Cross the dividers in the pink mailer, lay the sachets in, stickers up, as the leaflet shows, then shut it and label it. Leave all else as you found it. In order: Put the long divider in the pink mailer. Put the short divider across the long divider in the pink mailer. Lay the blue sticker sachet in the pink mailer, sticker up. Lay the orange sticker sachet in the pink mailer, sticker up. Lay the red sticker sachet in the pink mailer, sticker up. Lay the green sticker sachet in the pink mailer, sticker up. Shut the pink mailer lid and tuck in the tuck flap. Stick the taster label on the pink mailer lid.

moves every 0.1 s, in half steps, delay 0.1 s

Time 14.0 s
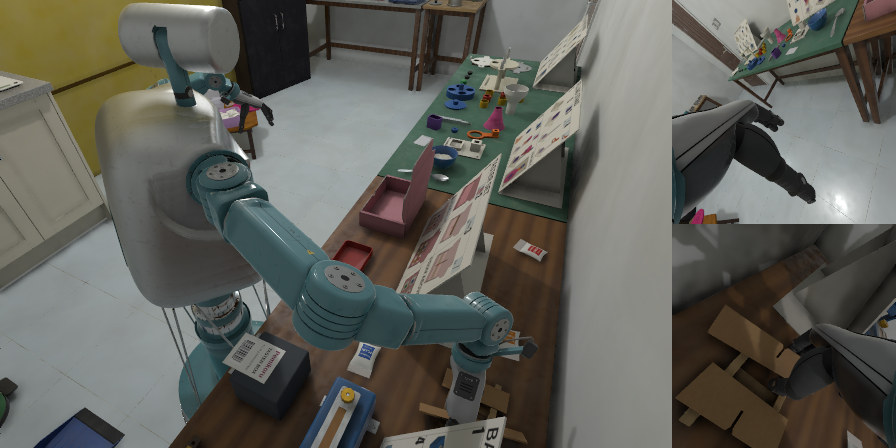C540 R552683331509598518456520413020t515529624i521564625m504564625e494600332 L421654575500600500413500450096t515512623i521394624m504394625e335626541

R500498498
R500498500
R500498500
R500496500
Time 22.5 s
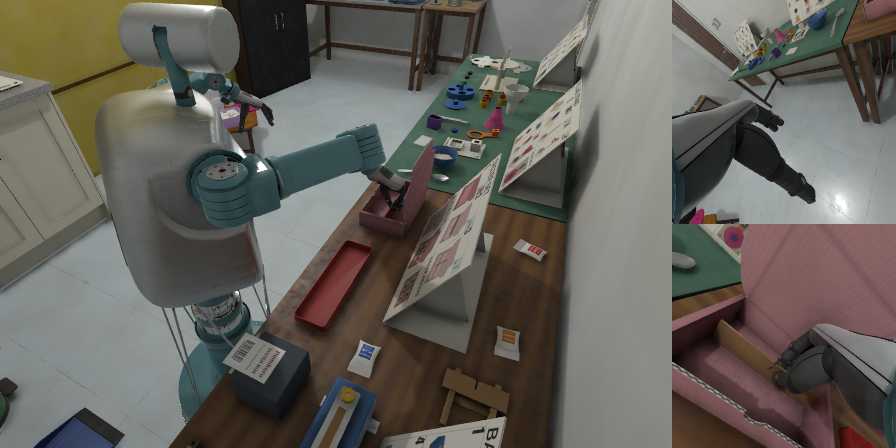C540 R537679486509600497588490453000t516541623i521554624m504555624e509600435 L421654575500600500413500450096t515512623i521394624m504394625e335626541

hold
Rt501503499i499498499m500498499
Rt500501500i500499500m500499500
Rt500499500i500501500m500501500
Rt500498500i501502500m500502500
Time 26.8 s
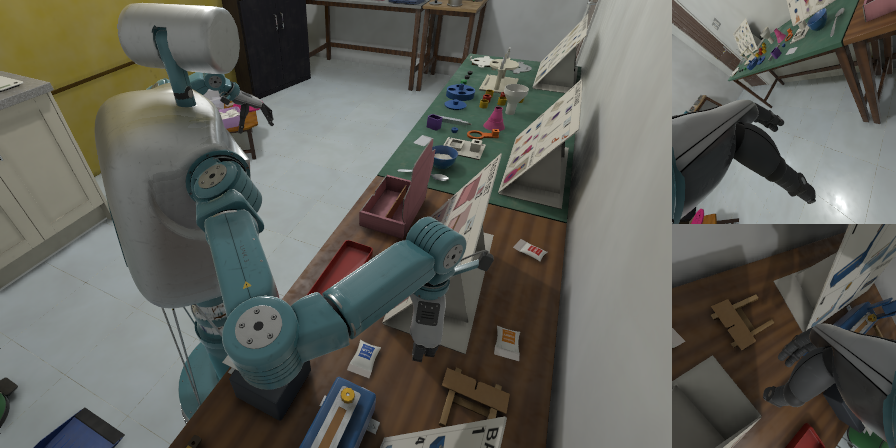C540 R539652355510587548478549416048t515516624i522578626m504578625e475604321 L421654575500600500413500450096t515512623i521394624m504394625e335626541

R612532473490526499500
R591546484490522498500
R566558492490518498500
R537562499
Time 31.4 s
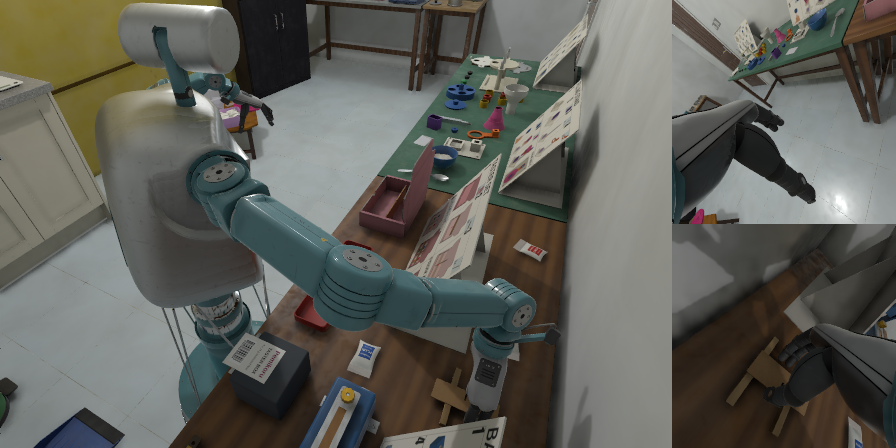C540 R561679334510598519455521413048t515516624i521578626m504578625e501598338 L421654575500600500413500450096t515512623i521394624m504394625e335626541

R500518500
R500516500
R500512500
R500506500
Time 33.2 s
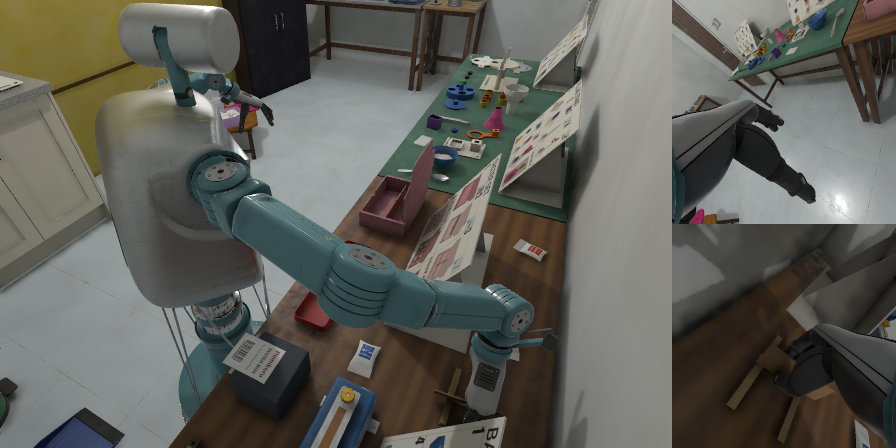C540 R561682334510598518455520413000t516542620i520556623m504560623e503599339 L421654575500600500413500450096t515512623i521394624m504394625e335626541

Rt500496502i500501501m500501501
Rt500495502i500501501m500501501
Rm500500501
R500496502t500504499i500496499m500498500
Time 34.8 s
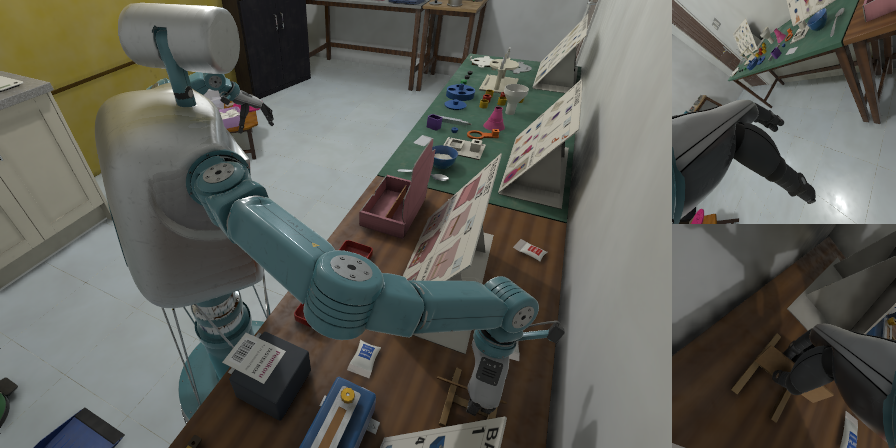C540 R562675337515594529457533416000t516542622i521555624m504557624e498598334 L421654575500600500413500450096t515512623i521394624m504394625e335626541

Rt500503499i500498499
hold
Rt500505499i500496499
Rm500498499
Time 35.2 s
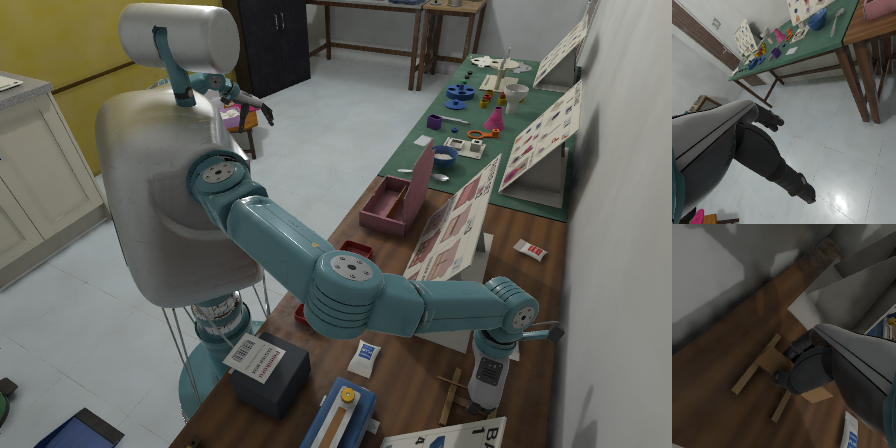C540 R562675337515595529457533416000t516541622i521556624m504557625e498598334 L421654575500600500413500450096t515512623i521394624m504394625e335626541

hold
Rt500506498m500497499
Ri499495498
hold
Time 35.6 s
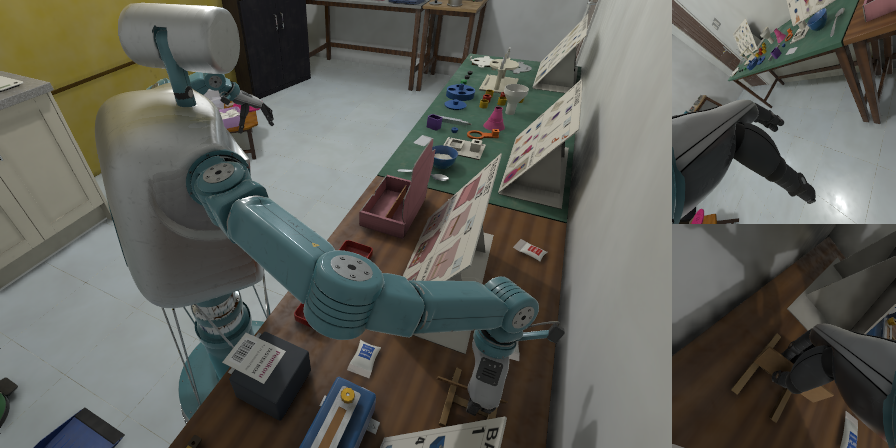C540 R562675337515595529457533416000t515541623i521555624m504557624e498598334 L421654575500600500413500450096t515512623i521394624m504394625e335626541

R499502496497504503500
R495504488490510506500
R490506483483514508500
R486508480481516512500
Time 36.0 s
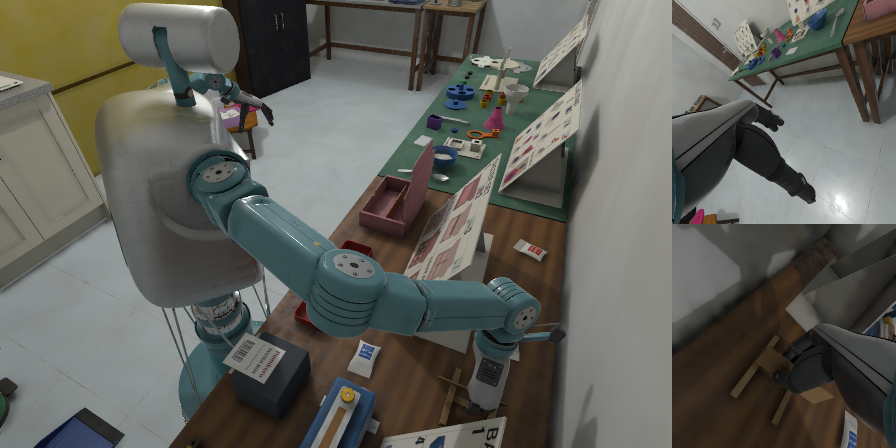C540 R562676335514596526454529416000t515541623i521555624m504556624e499598335 L421654575500600500413500450096t515512623i521394624m504394625e335626541

R487508478478520513500
R487508476478520513500
R487508476478518513500
R487510478480518514500
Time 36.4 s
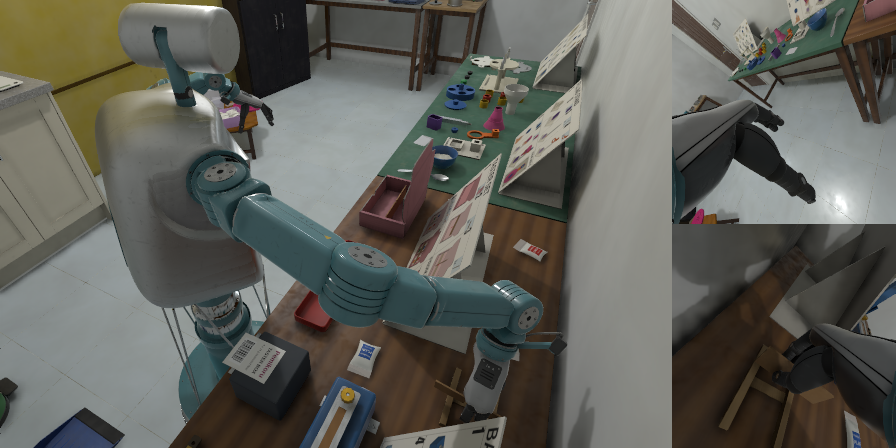C540 R559678330508599510441513420000t515541623i521555624m504556624e503599340 L422654575500600500413500450096t515512623i521394624m504394625e335626541

R490510483483516510500
R493510488486512507500
R496512491491508504500
R497514495495502503500
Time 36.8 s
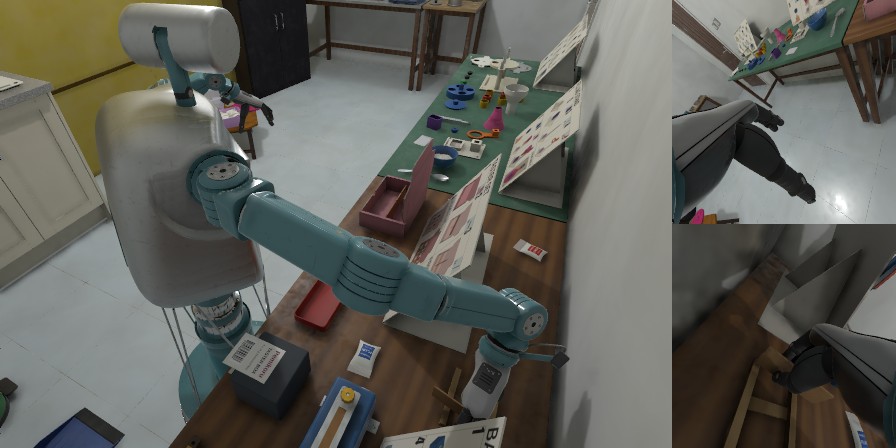C540 R556680326501600497432498427000t515541623i521555624m504556624e508601346 L422654575500600500413500450096t515512623i521394624m504394625e335626541

R499510498
R500504500500500500500
R500502500
hold
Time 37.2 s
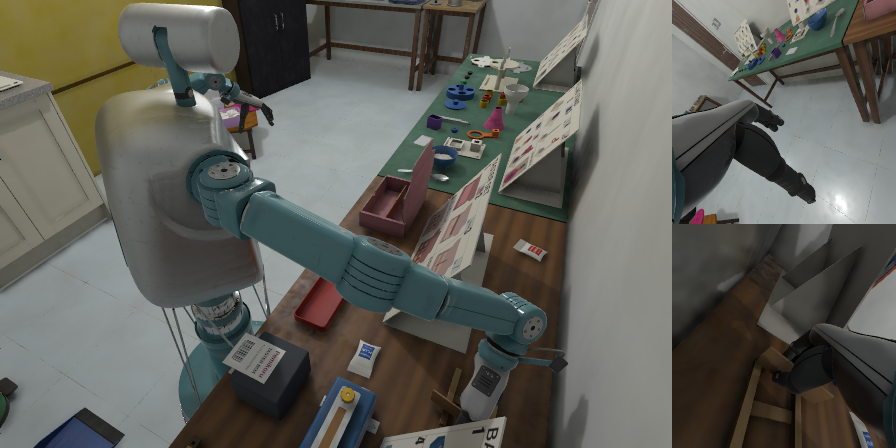C540 R556681325500600495431496428000t515541623i521555624m504556624e509603347 L421654575500600500413500450096t515512623i521394624m504394625e335626541

hold
Rt500503499i500498500m500499500
Rt500499500i500500501m500499500
Ri500501500m500501500
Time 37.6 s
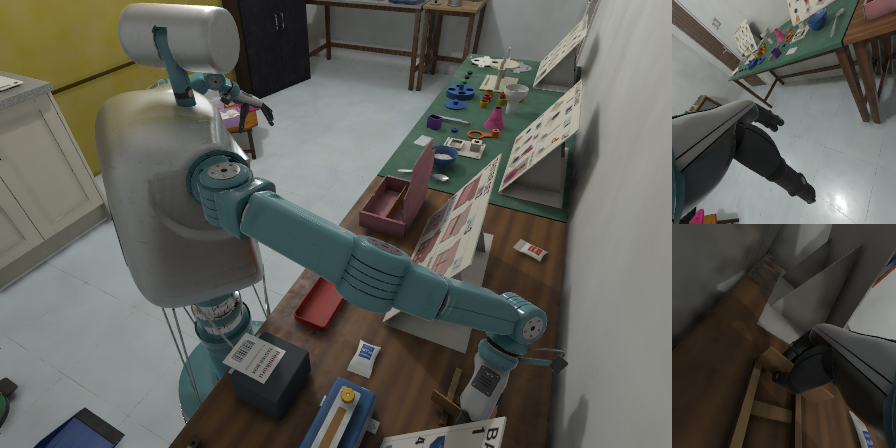C540 R556682325500600495431496428000t515541623i521555625m504556625e509603347 L421654575500600500413500450096t515512623i521394624m504394625e335626541

Rt500498500i500502499m500502500
Rt500498500i500503499m500503500
Rt500498500m500503500
Rt500497500
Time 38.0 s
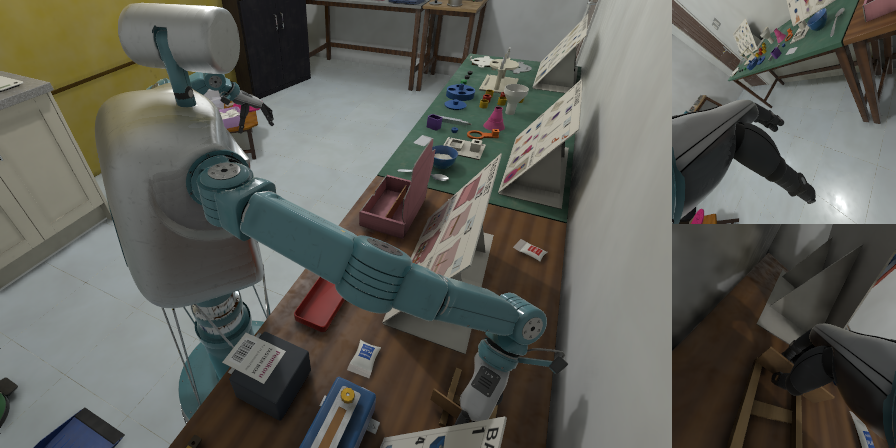C540 R556682325500600495431496428005t515539623i521558624m504559625e509603347 L421654575500600500413500450096t515512623i521394624m504394625e335626541

Rt500496501i500501501
R500498500t500496501i500502501m500501500
Rt500496501
R500494498
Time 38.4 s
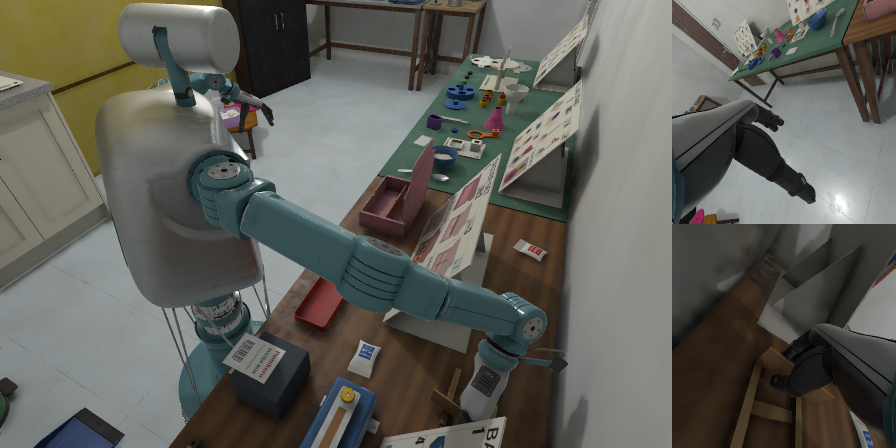C540 R556682325500600495431496428011t515535624i521560625m504560625e509603347 L421654575500600500413500450096t515512623i521394624m504394625e335626541

R502488499501498502500
R502482499
R502480499501498502500i500501500
R503480497
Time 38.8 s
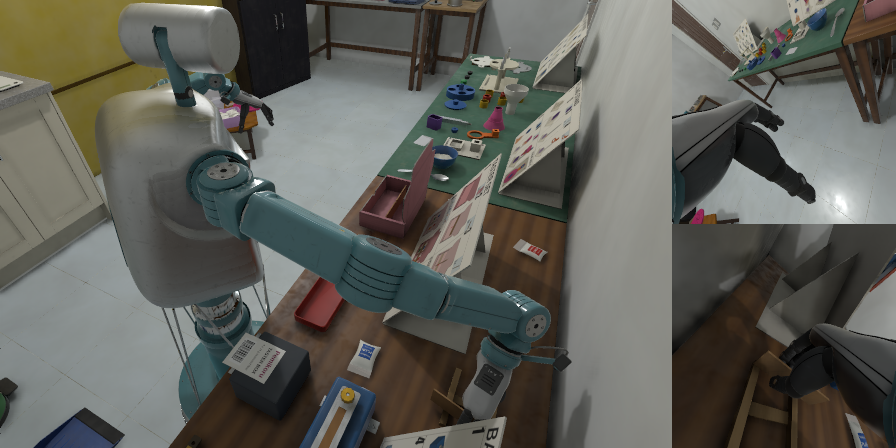C540 R556679325499600496432496427013t515533624i521560625m504561625e509602347 L422654575500600500413500450096t515512623i521394624m504394625e335626541

R502484499
R500490498
hold
hold
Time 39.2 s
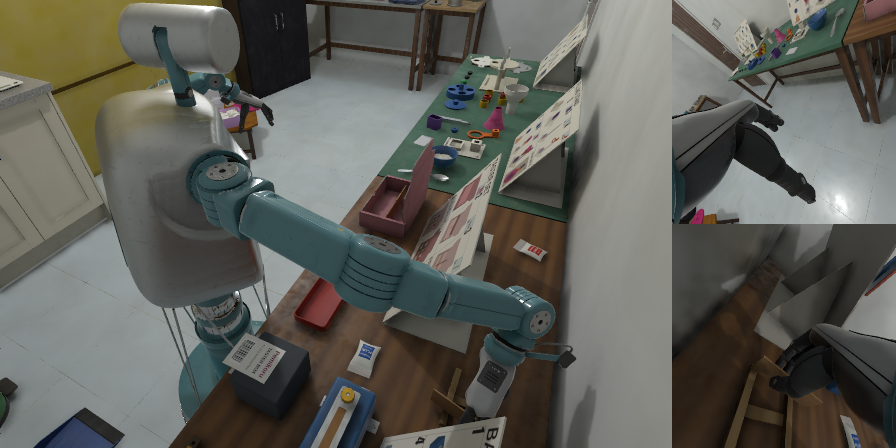C540 R557676324498600496432496427014t515533624i521561625m504561625e508601346 L421654575500600500413500450096t515512623i521394624m504394625e335626541

hold
Rt500505500i500496500m501496500
hold
Rt500505500i500496500
Rt500505500i500496500m500496500
Rt500504500i500496500m500496500
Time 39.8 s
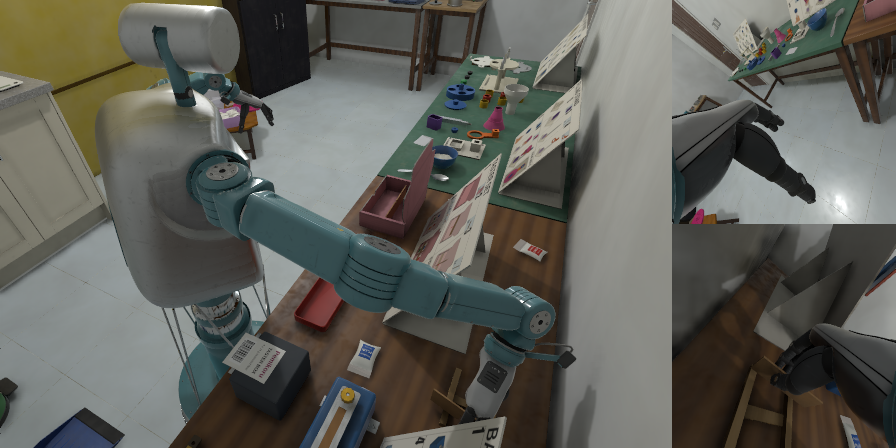C540 R557676324498600496432496427006t515537624i521558625m505557625e508601346 L421654575500600500413500450096t515512623i521394624m504394625e335626541

Rt500504500i500496500
Rt500499500i500495500m500501500
R500500500502500500500t500505498i500498499m500500499
Rt501509497i500497498m500498499
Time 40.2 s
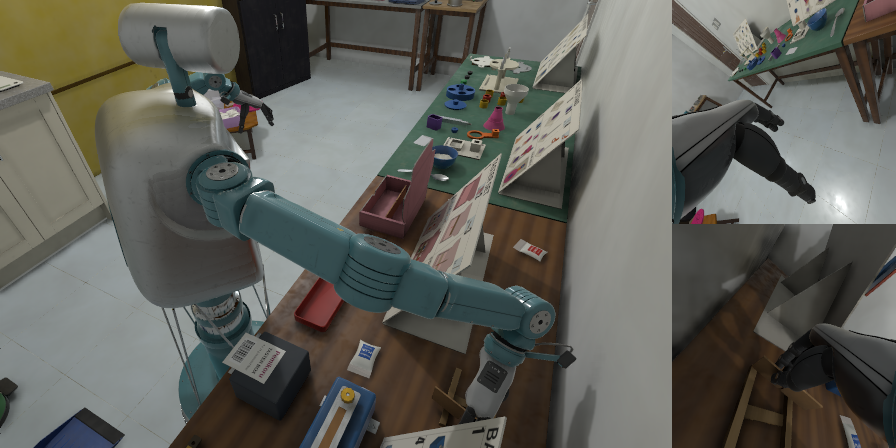C540 R557676324498600496432496427001t515539625i521555626m504555625e508601346 L421654575500600500413500450096t515512623i521394624m504394625e335626541

Rt501513496i500496497m500497499
Ri500495498
Rt501510497i499494498
Rt501509497i499493498
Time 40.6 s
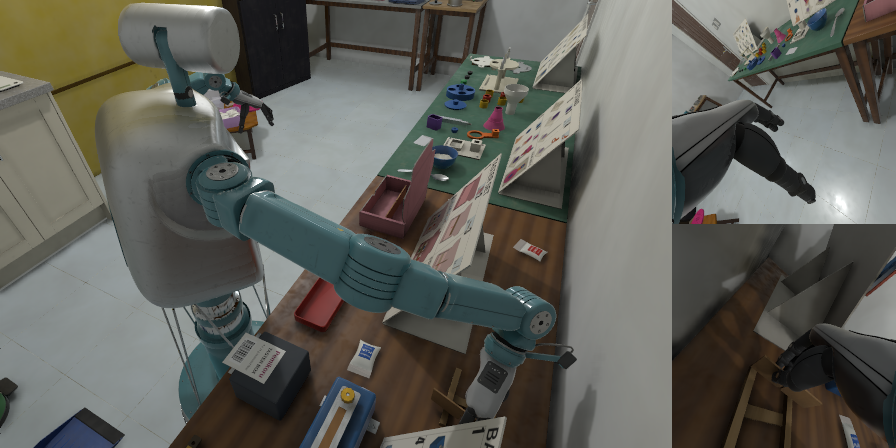C540 R556676324498600497432496427000t515541624i521555625m504555625e508601346 L421654575500600500413500450096t515512623i521394624m504394625e335626541

Rm500496498
hold
R502496500
R502478500
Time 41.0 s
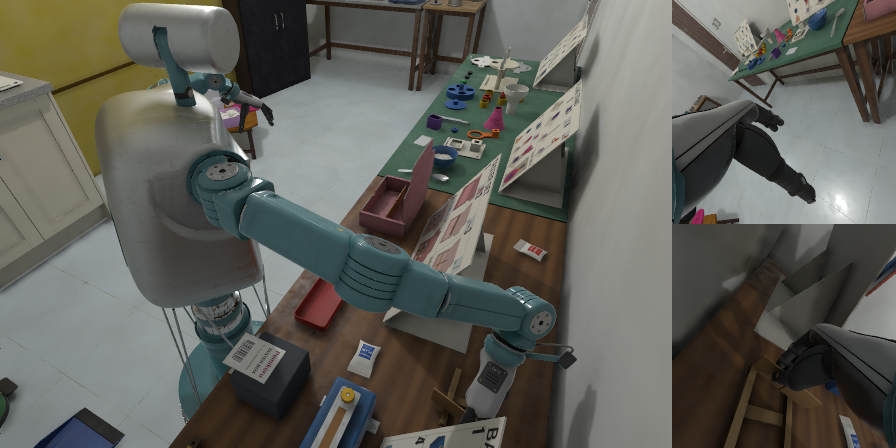C540 R556676324498600497432496427000t515541624i521555625m504555625e508601346 L421654575500600500413500450096t515512623i521394624m504394625e335626541

R497458503
R484450513512512495500
R469452525526524488500
R453456538537532485500
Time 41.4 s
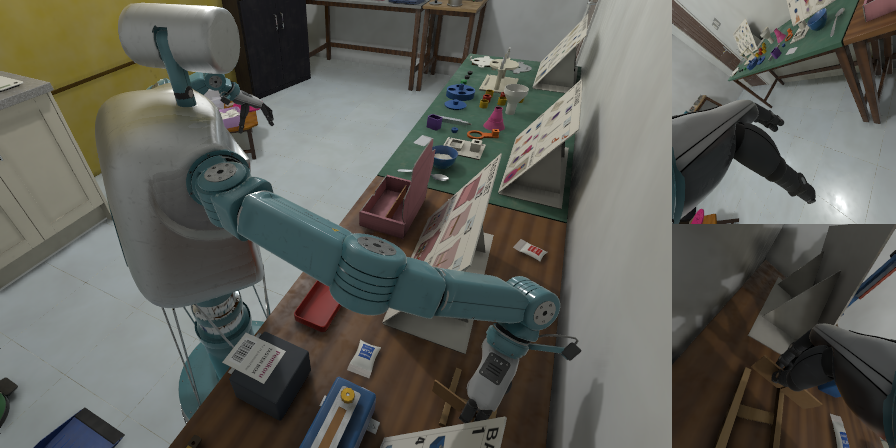C540 R556669326499600499430499429000t515541624i521555625m504555625e505598342 L422654575500600500413500450096t515512623i521394624m504394625e335626541

R443460547543534484500
R432470557548534489500
R423480567551532494500
R416496578553530501500
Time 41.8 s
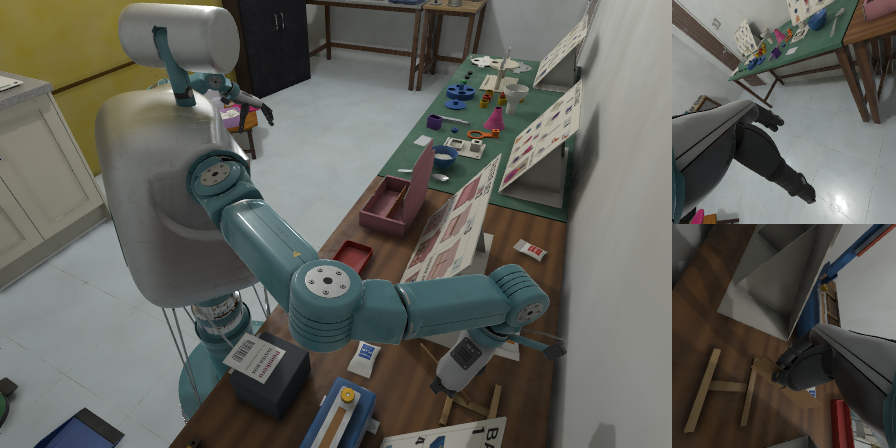C540 R545661336513595527417525451000t515541624i521555625m504555625e490598328 L421654575500600500413500450096t515512623i521394624m504394625e335626541

R414506586554526507500e422534466
R417514593552524515500e434532475
R422518596551524519500e444530484
R424518596549526525500e453524488
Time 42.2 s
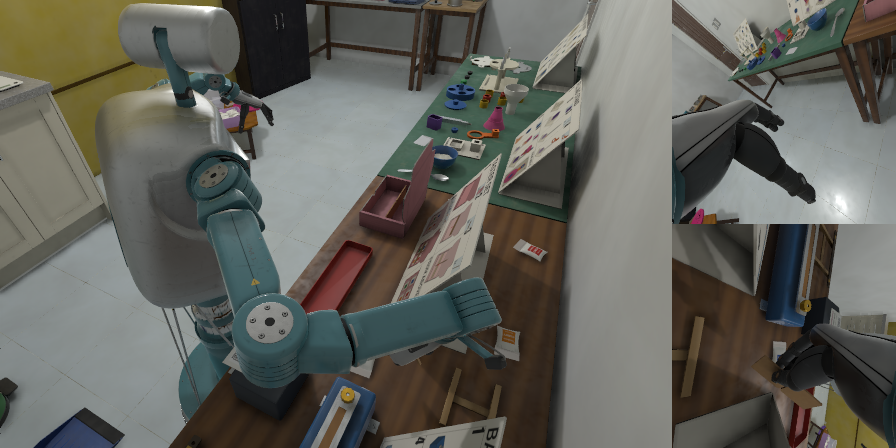C540 R528660355519581556409535479000t515541624i521555625m504555625e473605320 L421654575500600500413500450096t515512623i521394624m504394625e335626541

R428516597548528529500e459520492
R435514595543530534500e466524496
R444508591541532535500
R451504587536534538500
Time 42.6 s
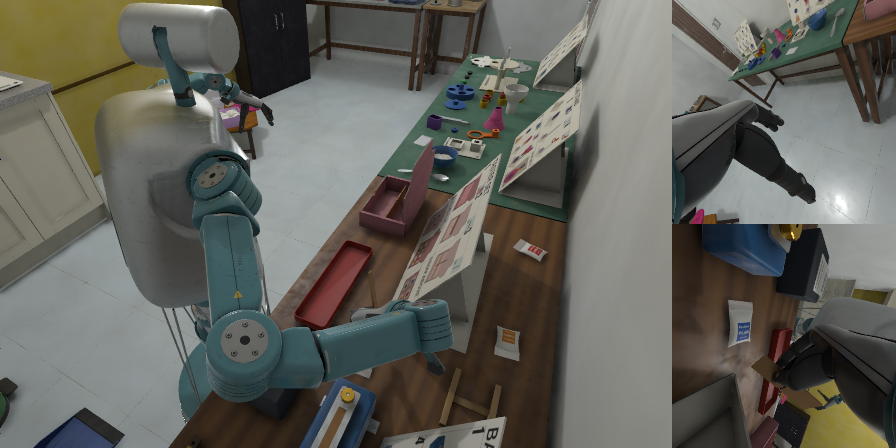C540 R513663375518563576402519508000t515541624i521555625m504555625e464610318 L421654575500600500413500450096t515512623i521394624m504394625e335626541

R459500582531536539500
R471496583527538540500e477522500
R479492585522540543500e484516500
R487490592515540545500e512494501
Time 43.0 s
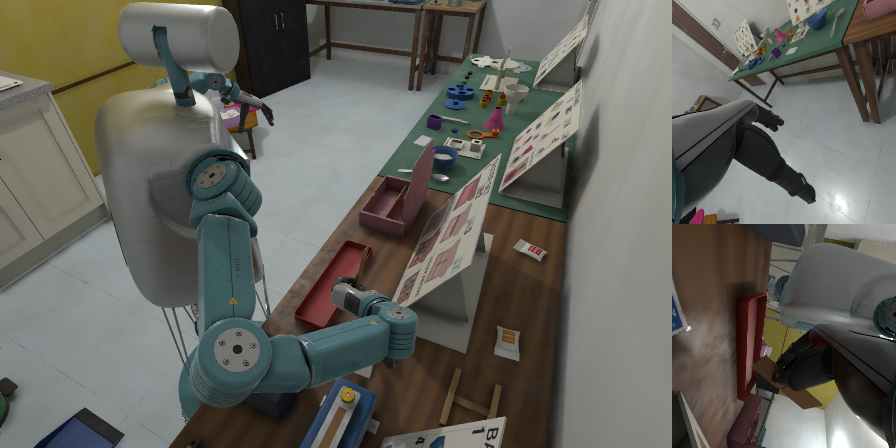C540 R505662394524550583407489534000t515541624i521555625m504555625e460613318 L421654575500600500413500450096t515512623i521394624m504394625e335626541

R494490597509538546500e543470502
R501490610500536548500e578456511
R507490619494532550500e609450525
R508490626487526552500
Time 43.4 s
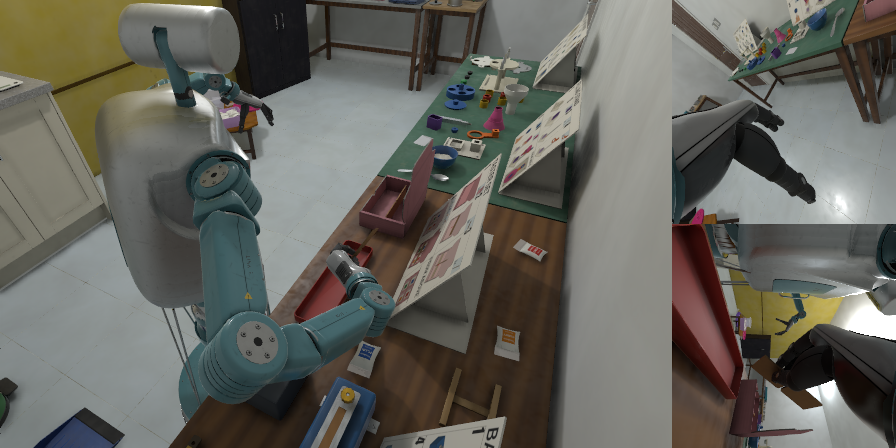C540 R504660414529553579427458555000t515541624i521555625m504555625e467609319 L421654575500600500413500450096t515512623i521394624m504394625e335626541

R507490630479522550500
R510486631472520547500
R513484629465518543500
R516480624460522537500
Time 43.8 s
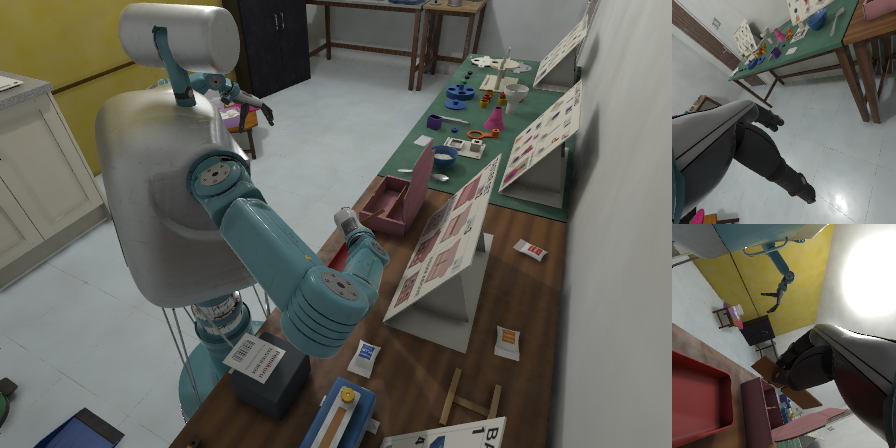C540 R505657441520572566456446572000t515541624i521555625m504555625e495599332 L422654575500600500413500450096t515512623i521394624m504394625e335626541

R525474615457528530500
R537470606458536520500
R549468599460544513500
R559470595466550506500
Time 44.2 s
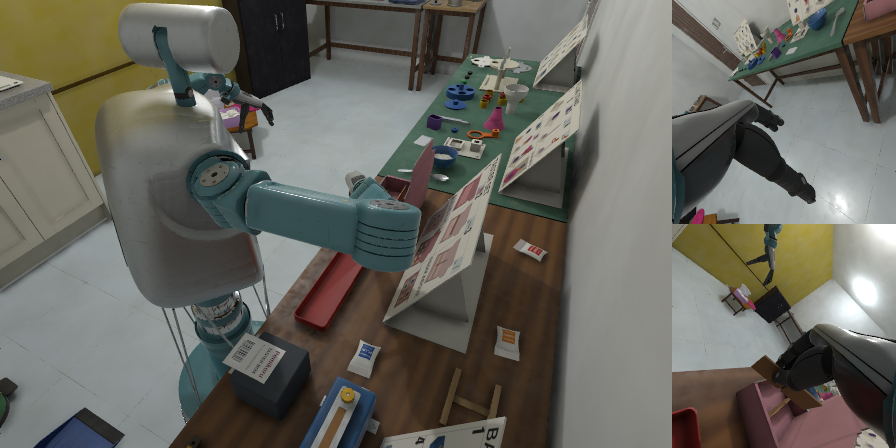C540 R510653464511591539482463591000t515541624i521555625m504555625e515588358 L422654575500600500413500450096t515512623i521394624m504394625e335626541

R564474597472554503500
R565490595482556508500t500509497i500493497
R564508588486554513500e509498620
R560534567489548518500e504514598
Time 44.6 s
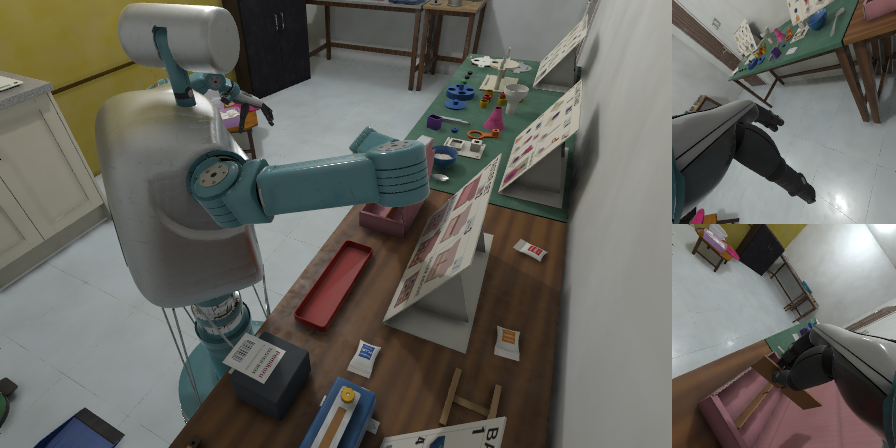C540 R523648483515598515519483597000t515541624i521555625m504555625e521581384 L421654575500600500413500450096t515512623i521394624m504394625e335626541

R551552544491538520500e502526575
R532562520494524515500e503538546
R516556508499512506500e503534521
R504536501
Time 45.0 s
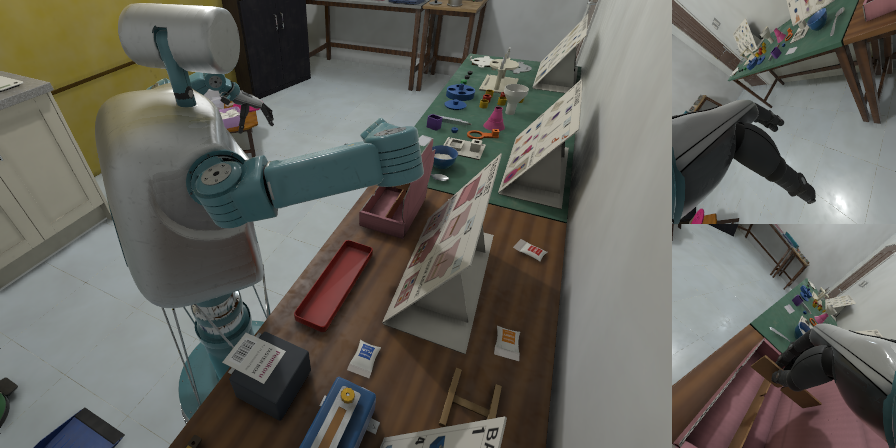C540 R533657492505600505546494589000t515541624i521554625m504555625e522585400 L422654575500600500413500450096t515512623i521394624m504394625e335626541

hold
R500502500
hold
hold
R502504500
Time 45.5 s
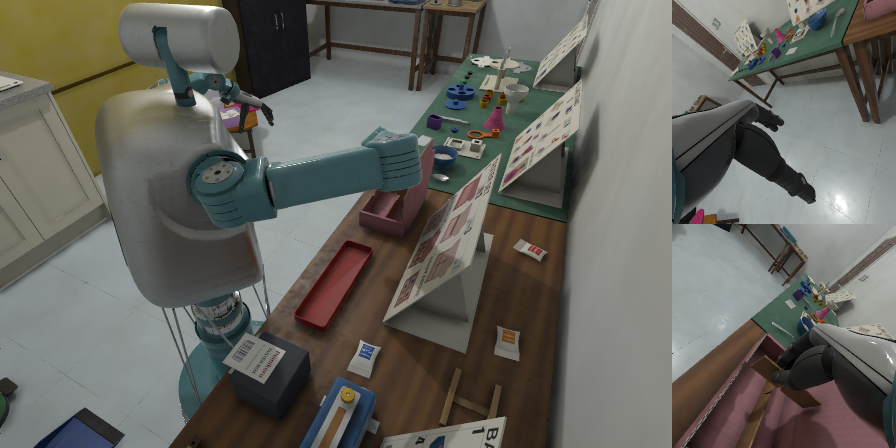C540 R533661493505600505547493588000t515541624i521554625m504555625e522588401 L421654575500600500413500450096t515512623i521394624m504394625e335626541

R504506499
R506508500
R507510498500502500500
R502512499
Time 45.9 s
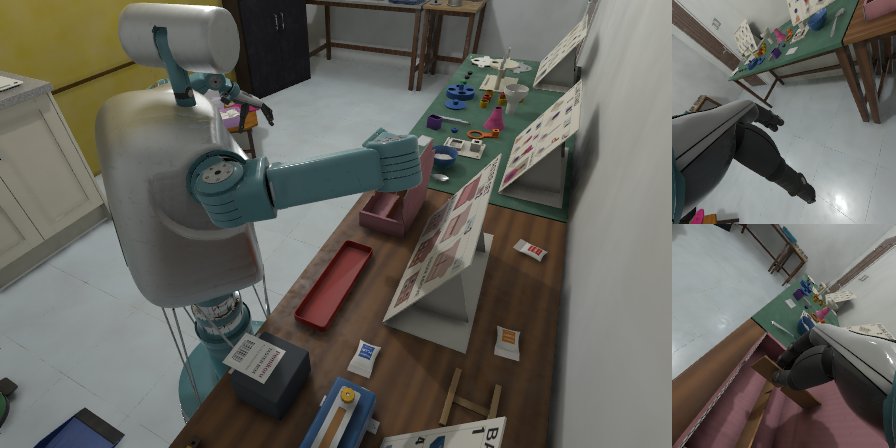C540 R534663492505600505547493588000t515541624i521554625m504555625e522589401 L421654575500600500413500450096t515512623i521394624m504394625e335626541

R500512500
R500512500
R500512500
R500512500
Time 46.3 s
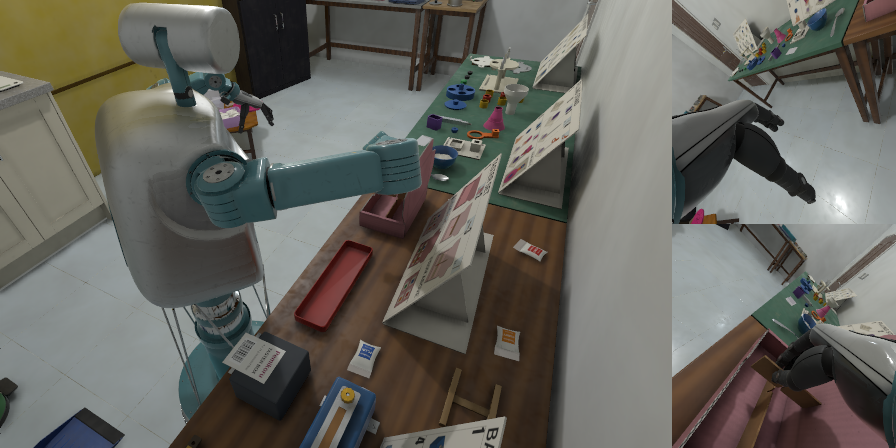C540 R534665492505600505548493588000t515541624i521554625m504555625e522590401 L421654575500600500413500450096t515512623i521394624m504394625e335626541

R500512500
R500510500
R500510500
R500512500
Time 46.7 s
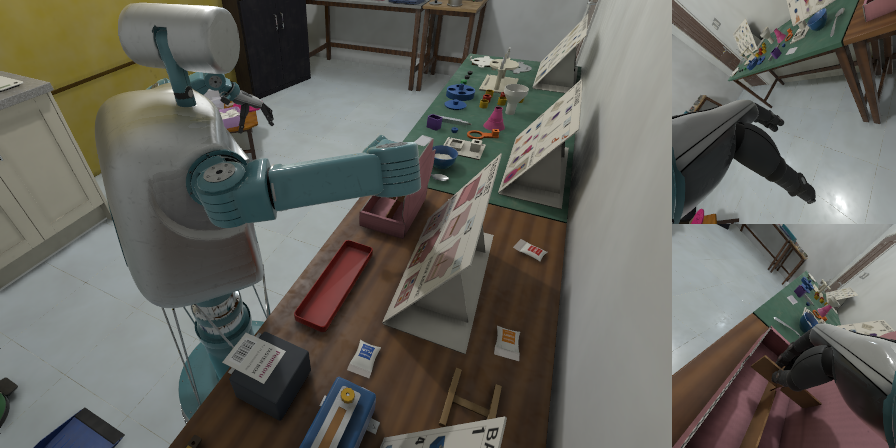C540 R534667492505600505548493588000t515541624i521554625m504555625e522592401 L421654575500600500413500450096t515512623i521394624m504394625e335626541

R500512500
R500512500
R500512500
R500512500
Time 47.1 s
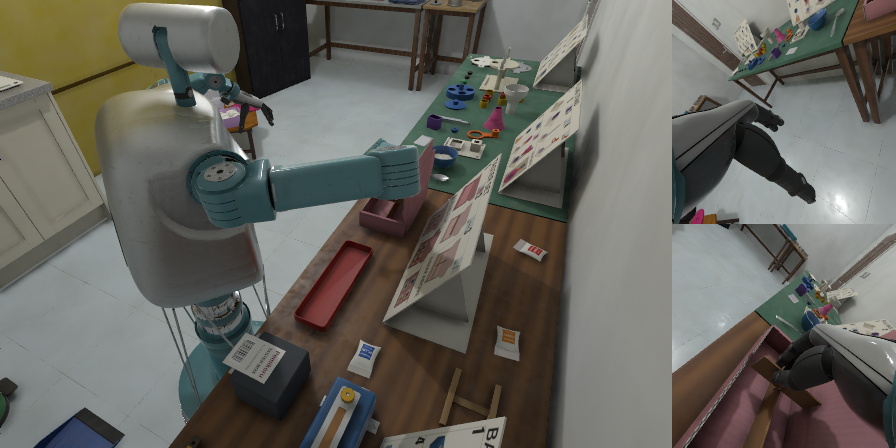C540 R534670492505600505548493588000t515541624i521554625m504555625e522594402 L421654575500600500413500450096t515512623i521394624m504394625e335626541

R500512500
R500512500
R500512500
R500512500
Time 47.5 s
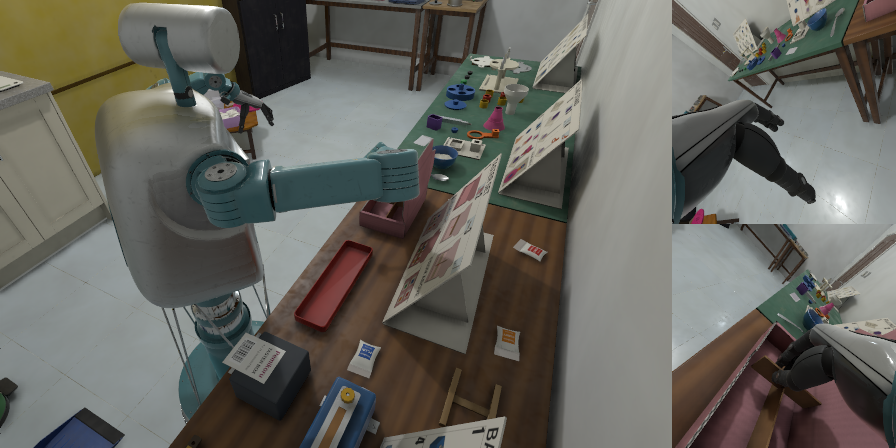C540 R534673492505600505548493588000t515541624i521554625m504555625e522596402 L421654575500600500413500450096t515512623i521394624m504394625e335626541

R500512500
R500512500
R500510500e499500504
R500510500
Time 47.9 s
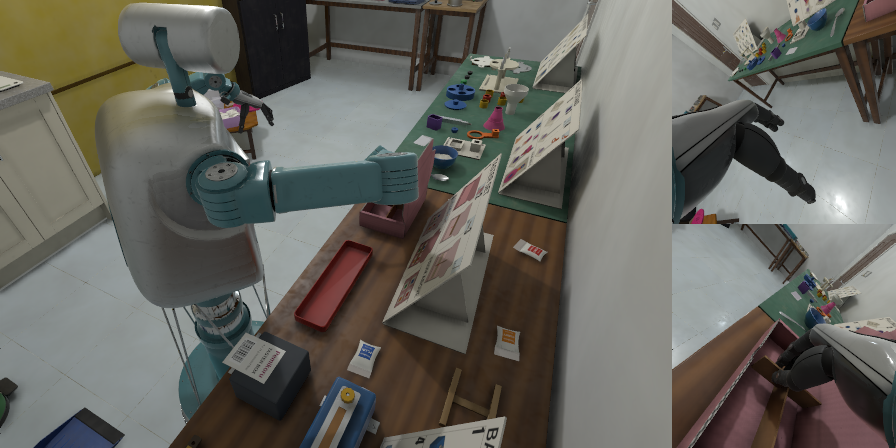C540 R534675492505600505548493588000t515541624i521554625m504555625e522598402 L421654575500600500413500450096t515512623i521394624m504394625e335626541

R502510500
R500514500
R500512500
R500512500
